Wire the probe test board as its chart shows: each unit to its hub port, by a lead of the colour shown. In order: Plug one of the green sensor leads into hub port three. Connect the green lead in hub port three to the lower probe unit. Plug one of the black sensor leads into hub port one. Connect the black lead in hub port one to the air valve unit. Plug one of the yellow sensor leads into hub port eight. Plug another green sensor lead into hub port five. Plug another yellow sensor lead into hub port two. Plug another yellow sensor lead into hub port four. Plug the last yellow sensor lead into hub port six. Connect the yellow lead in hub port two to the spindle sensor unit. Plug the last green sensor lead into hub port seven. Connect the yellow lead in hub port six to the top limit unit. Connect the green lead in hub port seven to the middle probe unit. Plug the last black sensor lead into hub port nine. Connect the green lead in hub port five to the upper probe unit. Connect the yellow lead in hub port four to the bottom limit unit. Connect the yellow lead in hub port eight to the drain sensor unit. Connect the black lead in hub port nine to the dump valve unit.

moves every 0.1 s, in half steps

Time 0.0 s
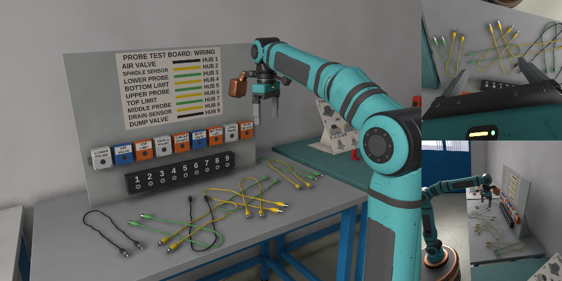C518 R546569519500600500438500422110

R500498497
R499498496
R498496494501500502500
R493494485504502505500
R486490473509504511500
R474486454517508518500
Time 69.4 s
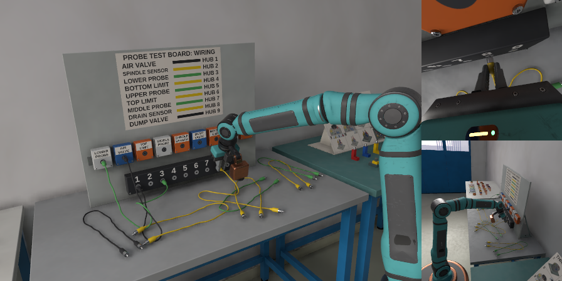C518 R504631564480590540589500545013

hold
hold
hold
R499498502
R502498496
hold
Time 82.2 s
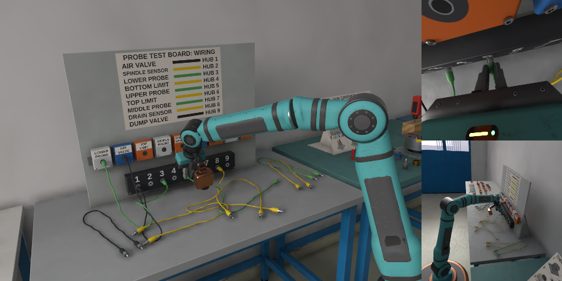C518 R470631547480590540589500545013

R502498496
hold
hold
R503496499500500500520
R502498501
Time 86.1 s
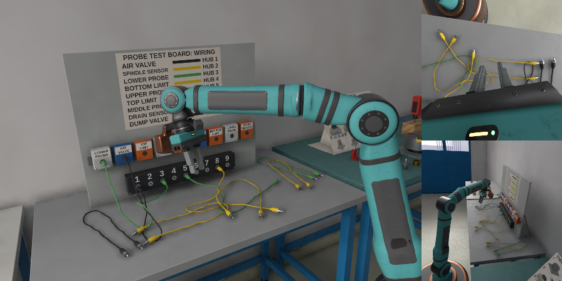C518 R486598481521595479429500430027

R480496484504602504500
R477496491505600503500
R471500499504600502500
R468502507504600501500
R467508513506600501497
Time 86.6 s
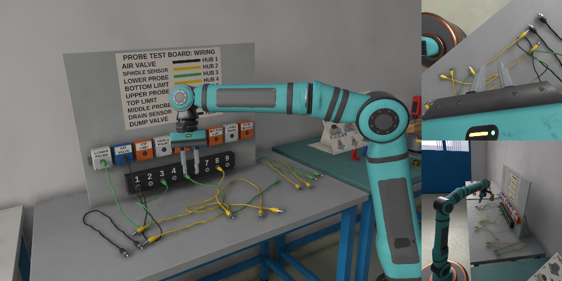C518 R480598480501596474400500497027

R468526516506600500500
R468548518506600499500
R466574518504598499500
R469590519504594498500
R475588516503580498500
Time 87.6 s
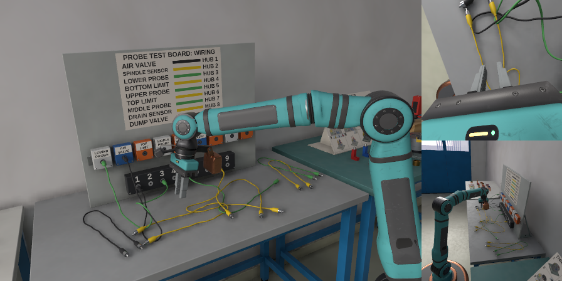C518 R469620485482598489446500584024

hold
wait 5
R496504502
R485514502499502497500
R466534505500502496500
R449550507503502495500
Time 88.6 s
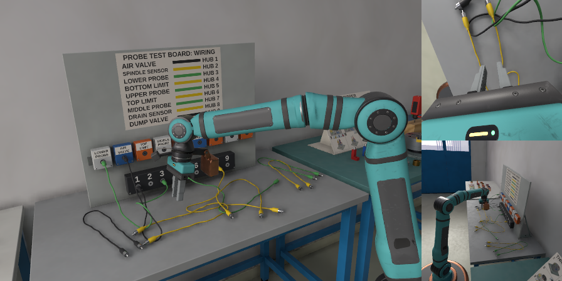C518 R467623485483598490447500585024

R440562506504502493500
R440568506504502493500
R451570504503502495500
R466568503
R482560503
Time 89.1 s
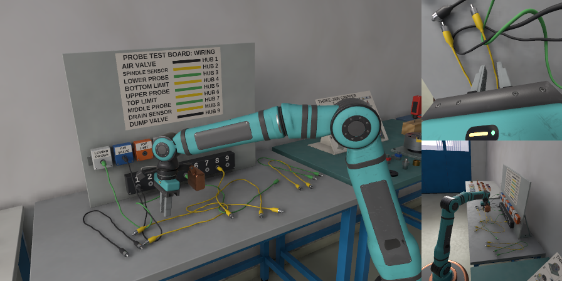C518 R455637487488599492448501586024

R495548501
R502534501
R502520501
hold
R502502501
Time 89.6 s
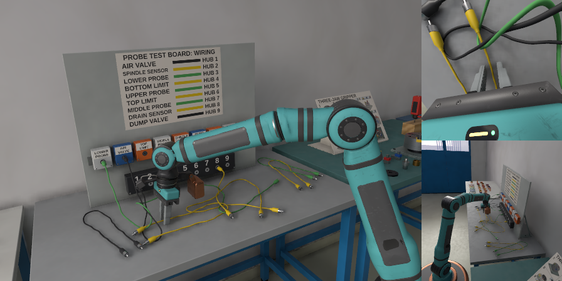C518 R454645487488599492449500586024

hold
R504498500501500498476
hold
hold
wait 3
R502492501
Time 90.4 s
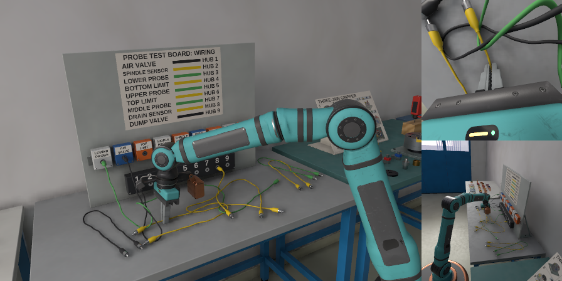C518 R454646487488599493449500586003

R502486501
R508478502
R517470507
R530464516
R546462525
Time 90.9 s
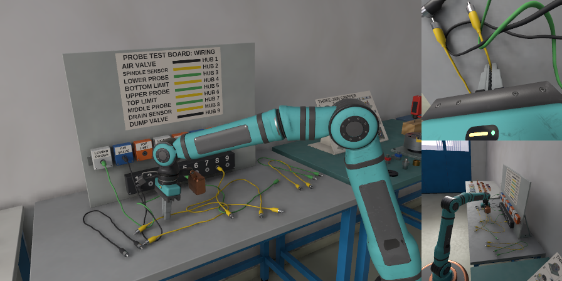C518 R456641488488599493449500586003

R561468531
R571476537
R576484540
R576492540
R569500536
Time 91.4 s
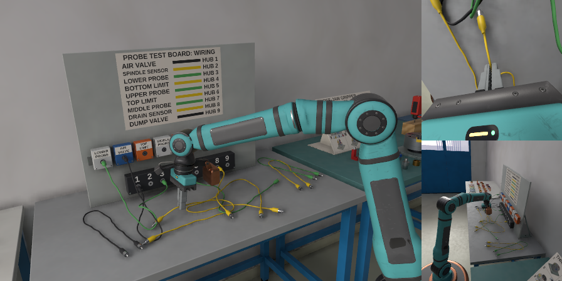C518 R470637495488599492448500586003

R562508532
R552516526
R542522523
R534524518
R527524514
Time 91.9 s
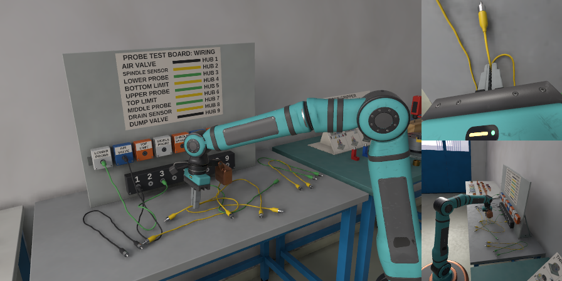C518 R480641501488599492448500586003

R520518509
R513512505
R508504502
hold
hold
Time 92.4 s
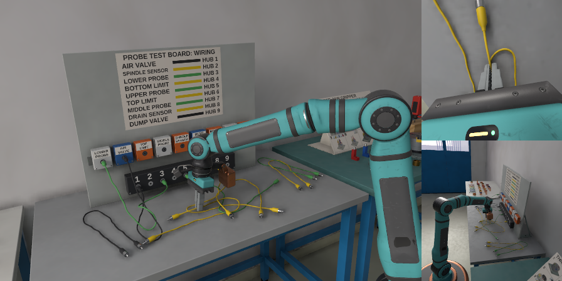C518 R483644502488599493449500586003

hold
R503498499501500503510
R503498499501500503513
R501498498
R498494499500500500508
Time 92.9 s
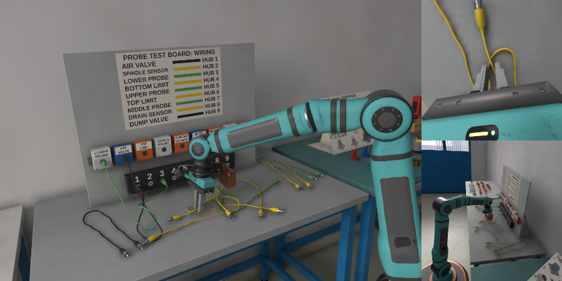C518 R483644502487599493449500586016

R493486496
R488474493498500503503
R479456485493500512500
R470440480488498521504
R466426475481498533500
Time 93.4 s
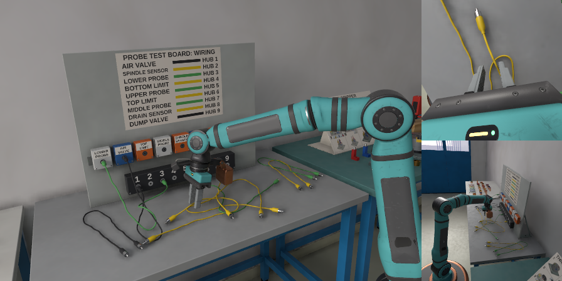C518 R479638500482598490448500586031

R464422474476498537500
R471432478479498536500
R479450485484498528500
R489472491490498517500
R498484496
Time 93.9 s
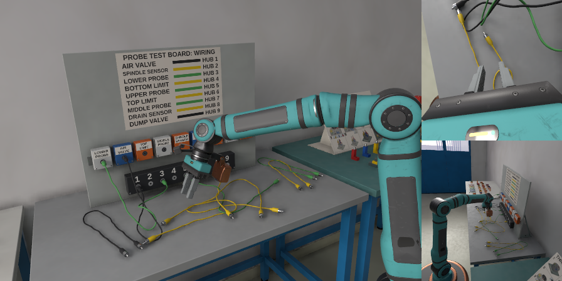C518 R473626496462589477447500585031

hold
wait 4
R501498498
R501500498
hold
hold
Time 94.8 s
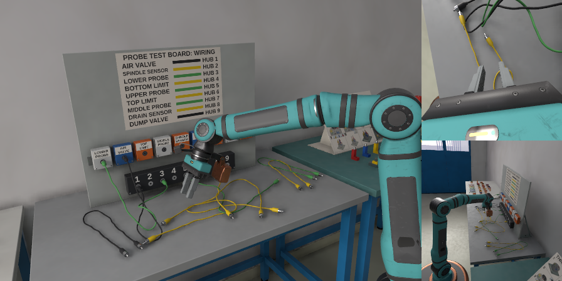C518 R473626496461589476447500585031

hold
R501496498
R496496495500496500500
R486496487500486500500
R475498480500474500500
R459498475500460500500
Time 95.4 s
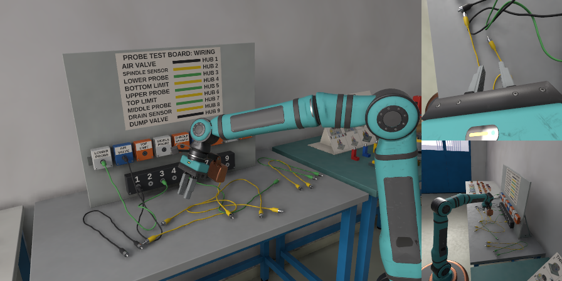C518 R471626494463589474441500581031

R449498472500452500500
R447498480500456500500
R456498490499464501500
R470496498499476501500
R484496500
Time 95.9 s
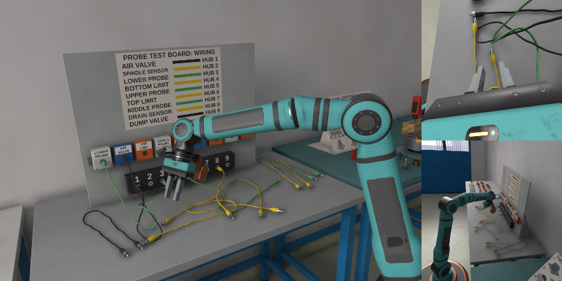C518 R460626491472589464420500560031

hold
R500496500500498500500
R501496502
hold
hold
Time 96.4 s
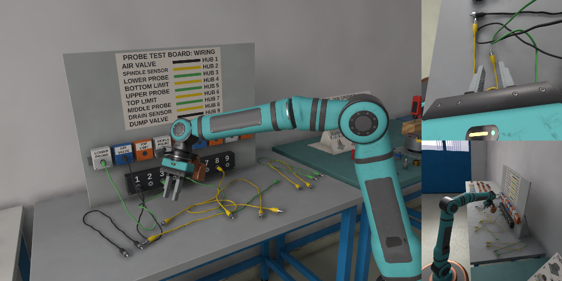C518 R460626491473589463419500559031

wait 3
R503496500
hold
hold
R500506497
R497518492
R491538485
R487554480
R487564477
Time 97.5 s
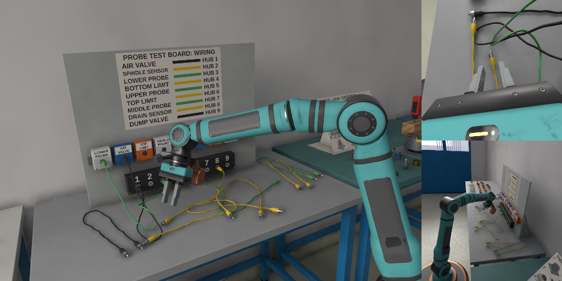C518 R458631489473589463419500559031

R488564481
R493554485
R497544492
R500530497
R503520500
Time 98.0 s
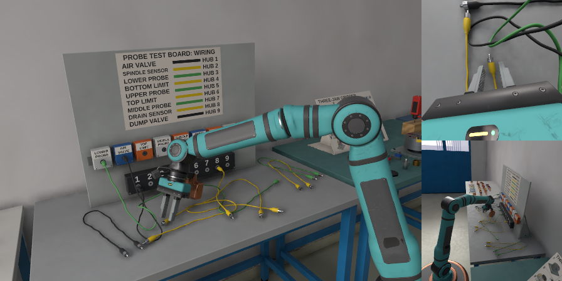C518 R456643486473589463419500559031

hold
R503502500
hold
R502498499500500500469
hold
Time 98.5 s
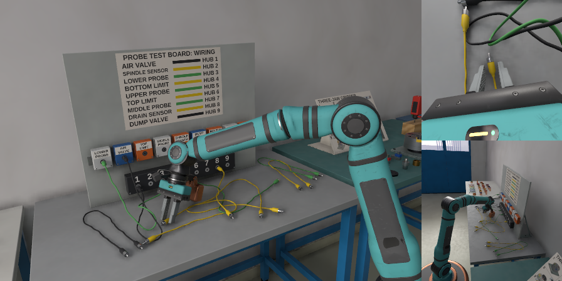C518 R456644486473589463419500559016

R503496500
hold
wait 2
R503494500
R502490499
R503478498500498500500
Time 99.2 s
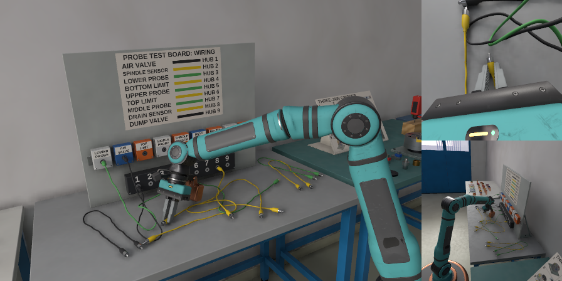C518 R456644486473589463419500559013

R507466492500494500500
R516448478500486500500
R527432459502474499500
R536418444504454499500
R543408435506438498500
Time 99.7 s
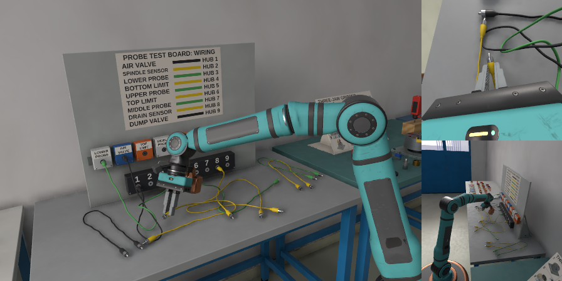C518 R459633480479590461412499547013

R542404437505424497500
R539400445505418498500
R531398460506414498500
R526398475508412498500
R519400489508412499500
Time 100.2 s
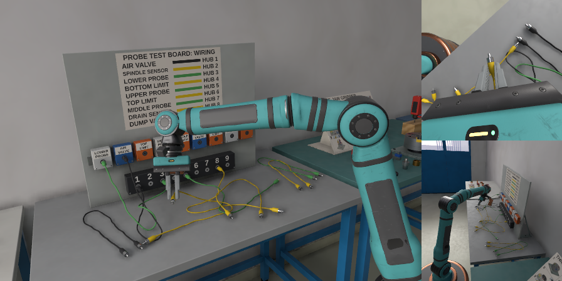C518 R467613470503592461400499491013

R514408497508412501500
R509422508506412501500
R504440514505412504500
R498464521505410504500
R497480527506412506500
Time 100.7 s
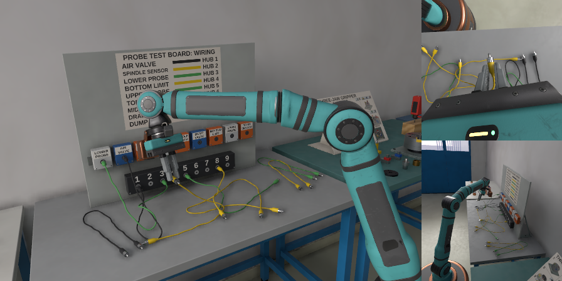C518 R468598471522594475426499433013

R492492533506412505500
R489494539505412506500
R488496542503412505500
R484498544501412502500
R486498545500414500500
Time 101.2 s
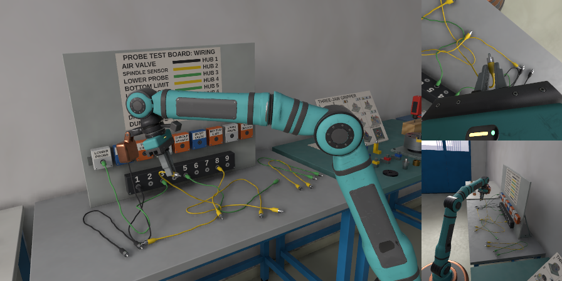C518 R465598479528596494482500402013

R485496544502412498500
R485496543502412496500
R484496543502412494500
R481496545503414492500
R482496544504414493500
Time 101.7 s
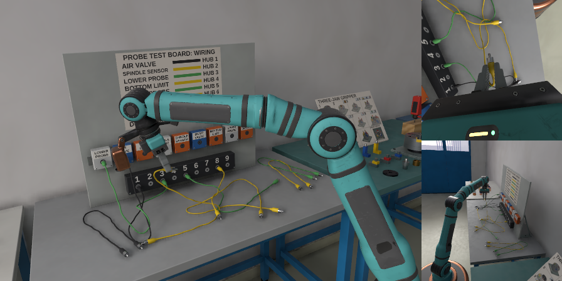C518 R461598487529595512538500408013

R482496544505412494500
R481498542506412494500
R480506543508412496500
R477518543509412497500
R476540545508412497500
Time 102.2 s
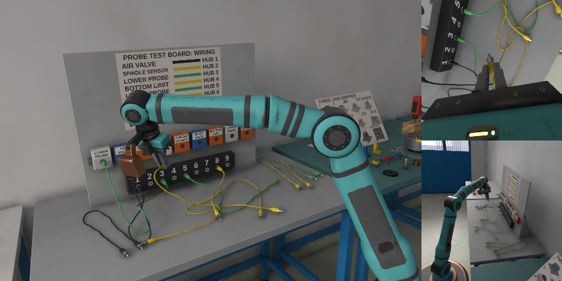C518 R456599497517593534589500455013

R473560547508412498500
R469578553508412499500
R465588558507414502500
R459592567506418503500
R457590573506426504500
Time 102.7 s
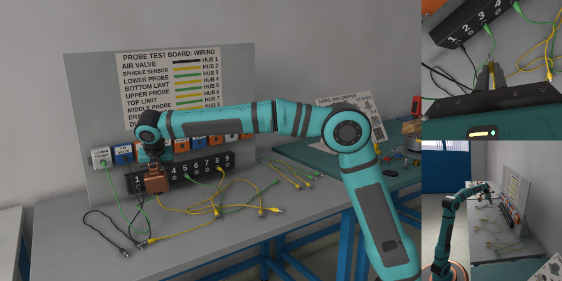C518 R450613507496591542599499510013

R460580571506440503500
R466570564503458503500
R474552550501476503500
R483536536
R490520522
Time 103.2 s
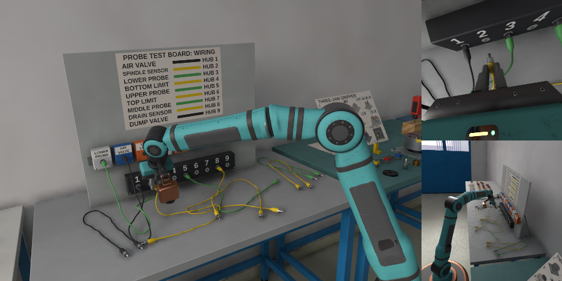C518 R441629521480589540589500545013

R497510512
R499502506
hold
hold
hold
